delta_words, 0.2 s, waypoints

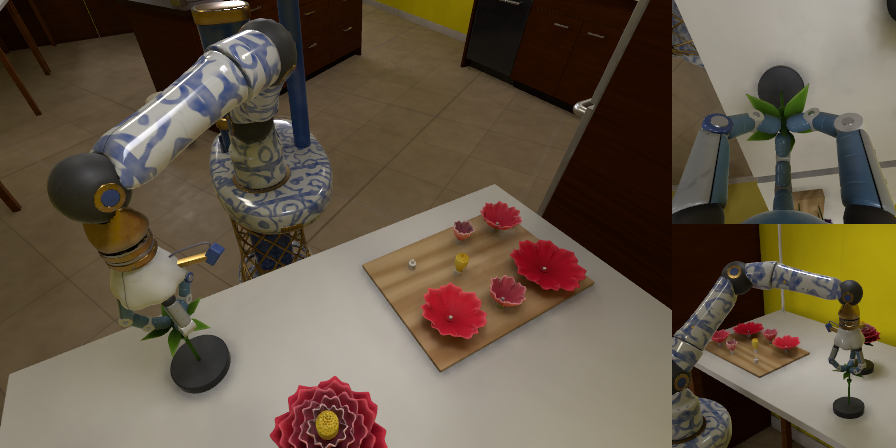R -255 476 291, 4 100 -3, -18 -3 -98, 11, tips 0 -13 132, 12 5 133, -13 6 133. Base. Camera 619, -2 69 73, 100 3 0

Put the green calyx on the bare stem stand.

R down 18 close 11t500505497i494496495m505497496 B500500500
